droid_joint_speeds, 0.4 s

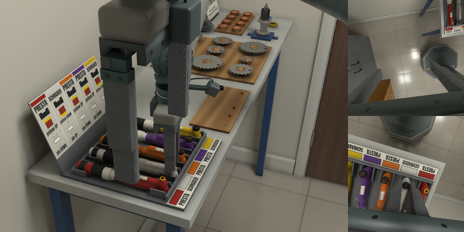R joints 105 -3 -114 98 -77 64 86, 494 125 908, 0 0 -100, -14 99 0, 19. L joints 15 122 9 112 128 -99 23, 360 500 1252, 0 0 -100, 0 -100 0, 128. Torso joints 695. Base. Camera 180 886 1542, 32 -79 -53, -92 -38 1

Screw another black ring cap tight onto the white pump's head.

[0.07, -0.04, -0.09, -0.01, 0.09, -0.10, 0.78, 0.74, 0.00, 0.00, 0.00, 0.00, 0.00, 0.00, 0.00, 0.00, 0.000, 0.000, 0.000, 0.000]
